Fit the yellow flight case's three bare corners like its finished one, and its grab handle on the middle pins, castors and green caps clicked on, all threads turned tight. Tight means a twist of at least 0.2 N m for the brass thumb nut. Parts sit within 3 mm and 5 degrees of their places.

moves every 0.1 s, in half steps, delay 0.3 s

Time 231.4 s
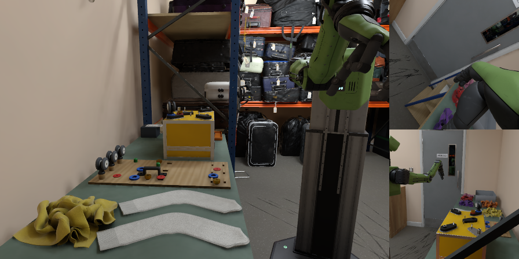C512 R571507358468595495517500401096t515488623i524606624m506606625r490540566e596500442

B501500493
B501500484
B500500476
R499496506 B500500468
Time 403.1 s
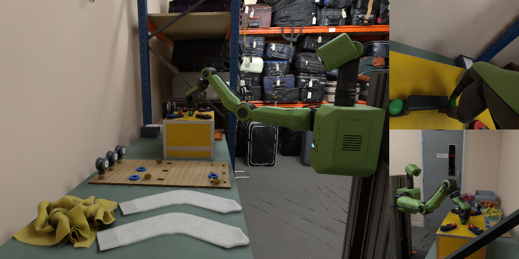C512 R496543589500600500418500557005t514531624i516558625m506545562r490544556e565542549

Rt500498500i500501500
R500502498t501498500i500503500
Rt501497500i500504499
Rt501494500i499508500m500500502r500499502
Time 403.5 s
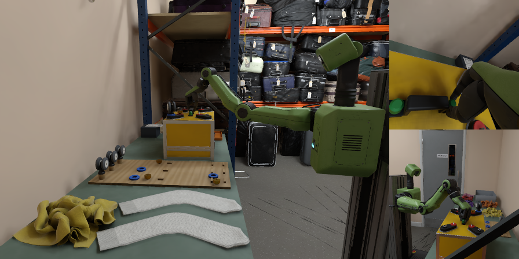C512 R496543589500600500418500557006t514531624i516559626m506545562r490544556e565542549

Rt502494500m500497504r500499505
Rt502495500m500500505r500499505
Rt502499500m500498505r500499505
Rt501502501m500500507r500499505
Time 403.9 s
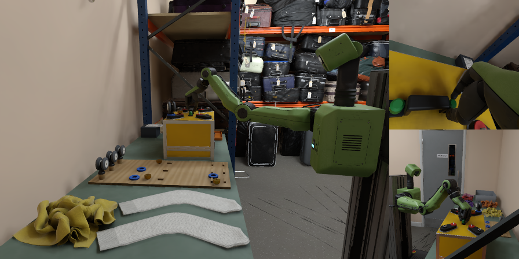C512 R496543589500600500418500557013t513527624i516564625m506545563r490543556e564542549

R500494500r500498504
R500482500500498502500t500502500m500501504r500499503
R502472500500496502500
R502470498500494500500r500500501
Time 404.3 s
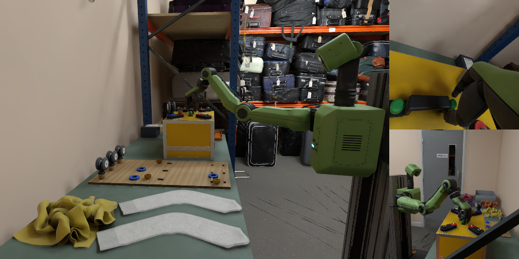C512 R496543589500600500418500557017t515523624i515569626m506543570r490542563e564542549

R502476498t500501500m500500501
hold
hold
hold
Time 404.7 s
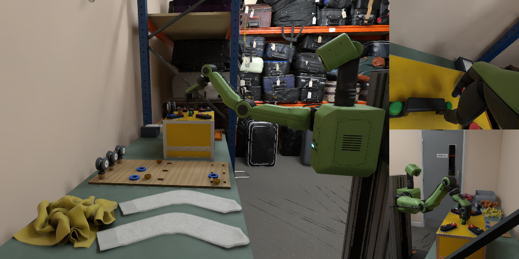C512 R497538589500600500416500555016t515525624i515569626m507543573r490540566e565536549

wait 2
Rt499505500i500494500
hold
Rt500505500i501494500
Rt501505500i501494500
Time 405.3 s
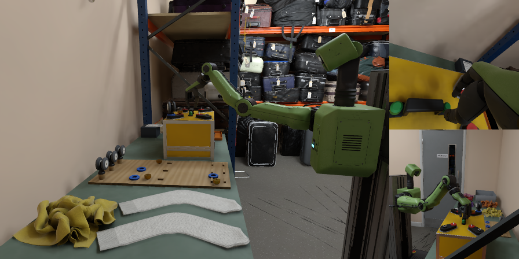C512 R497537589500600500416500555015t515525625i515569626m507543574r490540566e565536549

Rt500505500i500494500
Rt500505500i500495500
Rt500501499i500498499
Rt501510497i502488496m500500499r500500499
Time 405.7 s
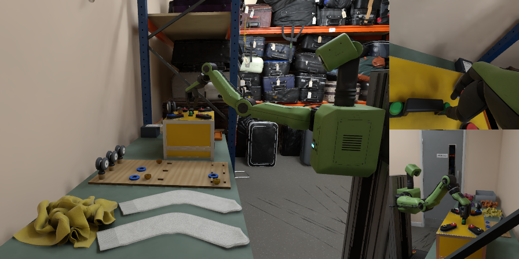C512 R497537589500600500416500555006t515531625i516561626m507543574r490540566e565536549

R500502500t500502500i500499500m499500500r500499500
R500506500t501510497i502491497m500500499r500500499
R500512500500502500500t501513495i502488495m500500497r500500497
R502518500500504500500t499498501i499504501m500500501r500500501
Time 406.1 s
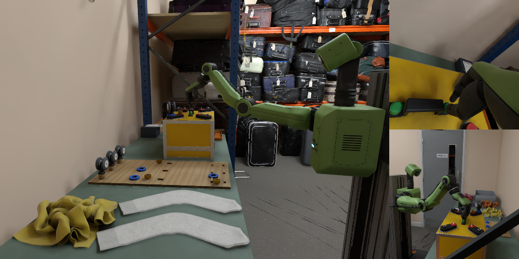C512 R497537589500600500416500555000t515537623i516554624m507543574r490540566e565536549

R502522500500504500500
R500522500500504500500m500500502r500500502
R500526500498504500500
R498532502498504498500
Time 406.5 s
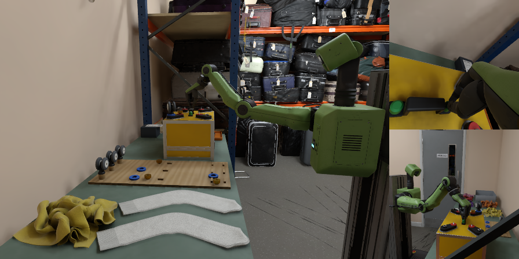C512 R497540589500600500417500556000t515540624i517553625m506543573r490540565e565540549

R498536502t501499500
R496538501i500502501
R496540501
hold
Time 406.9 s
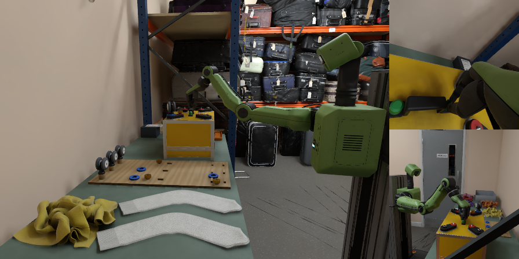C512 R497541589497600501419497558000t514538624i516555625m506543574r490540566e565542549

hold
Ri499503501
Rt501500501
hold
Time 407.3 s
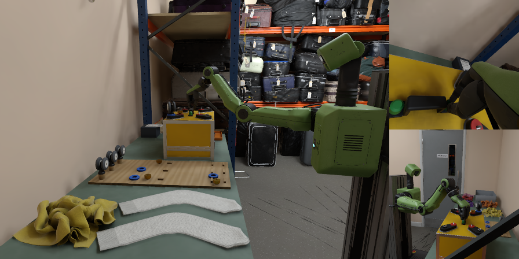C512 R497541589497600502419496559000t515538625i516555625m506543574r490540566e565544549

Ri499503502
R493532503
R493522503495498493500t502499500
R493510503497496493500i499504501
R496496501497494495500i499505501
R498492500i499506501
R500492500
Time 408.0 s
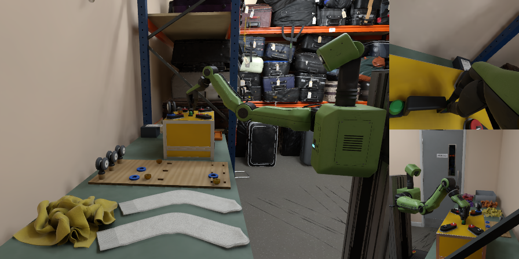C512 R497540589498600501418498558000t515537625i516553626m506543574r490540566e565541549

R500496498500498500500t499500500i500499499
Ri501497499
R500500500
Rt499493500i499506500
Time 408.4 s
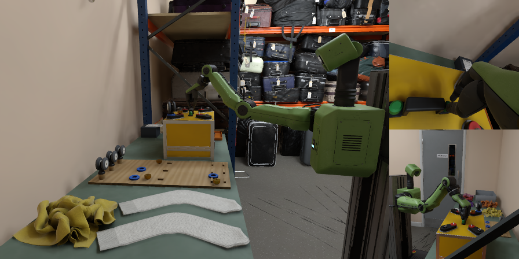C512 R497539589500600500417500556000t516537625i515559627m506543574r490540566e565539549

Rt500488500i499512500
hold
Rt501492500
hold
Rt500499500
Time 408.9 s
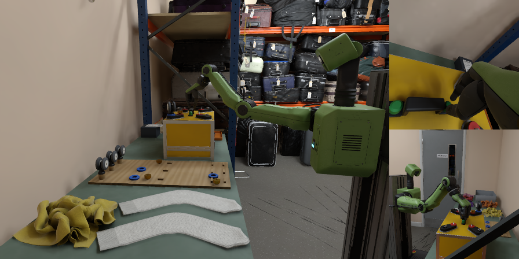C512 R497539589500600500417500556006t515532625i516562626m506543574r490540566e565539549

hold
Rt500501500
R500504500
R500512500500502500500
R500516500
